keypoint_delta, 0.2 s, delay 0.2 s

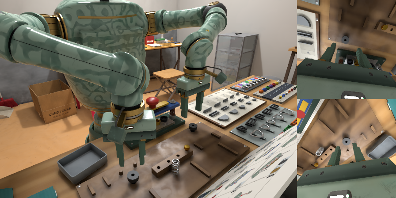R -47 317 340, -1 100 1, -100 -1 -10, 36. L 140 309 557, 0 100 -1, -80 0 -61, 62. Base. Camera 1199, -1 43 90, 100 2 0

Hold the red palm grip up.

R500491500500499500500499500 L428443510500499501500499501 B500500500
